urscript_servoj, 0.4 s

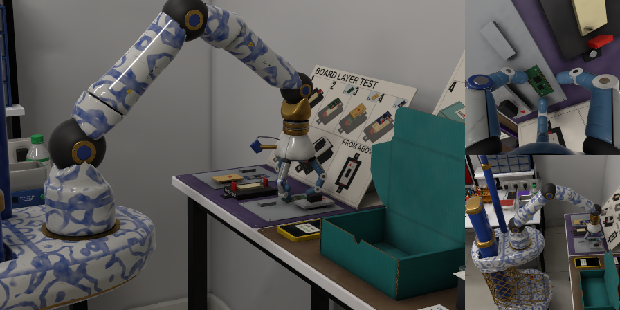R joints 9 37 4 91 -4 52 -27, 568 -52 11, 0 0 -100, 91 40 0, 51, tips 0 -34 135, 29 16 134, -30 18 135. Torso joints 475. Camera -503 -1417 558, 53 81 -25, 84 -55 1
servoj([0.1546, 0.6444, 0.0776, 1.5821, -0.0646, 0.9157, -0.4686])
rq_move(163)
set_thumb([0.000, -0.034, 0.135])
set_index([0.029, 0.016, 0.134])
set_middle([-0.030, 0.018, 0.135])
set_torso([0.475])

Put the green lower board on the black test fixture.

servoj([0.1798, 0.6531, 0.0755, 1.5825, -0.0639, 0.9067, -0.4961])
set_thumb([0.000, -0.033, 0.135])
set_index([0.029, 0.017, 0.135])
set_middle([-0.029, 0.016, 0.135])
